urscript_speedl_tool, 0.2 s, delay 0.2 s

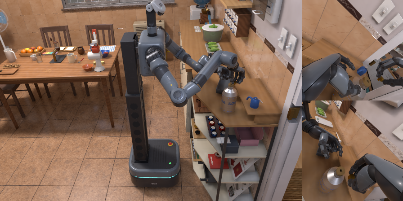R 470 784 1327, 0 100 0, 80 0 60, 12, tips 16 35 122, 25 63 124, 6 64 124, -14 59 121. L 460 828 1446, 10 28 -95, -97 -19 -15, 30, tips 17 -15 124, 26 -78 125, 6 -44 75, -13 -40 67. Base. Camera 1036, -4 56 83, 100 6 0

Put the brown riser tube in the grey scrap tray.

speedl(in_tool([-0.130, -0.084, 0.009, 0.00, 0.00, 0.00]), a=5) # right
rq_move(255) # right
set_thumb([0.001, 0.008, -0.005]) # right
set_index([-0.003, -0.005, -0.003]) # right
set_middle([0.000, -0.006, -0.007]) # right
set_ring([0.000, 0.000, 0.000]) # right
speedl(in_tool([0.013, 0.006, 0.077, 0.00, 0.00, 0.00]), a=5) # left
rq_move(175) # left
set_thumb([0.000, 0.000, 0.000]) # left
set_index([0.000, 0.000, 0.000]) # left
set_middle([0.000, 0.000, 0.000]) # left
set_ring([0.000, 0.000, 0.000]) # left
set_base([0.000, 0.000, 0.00])
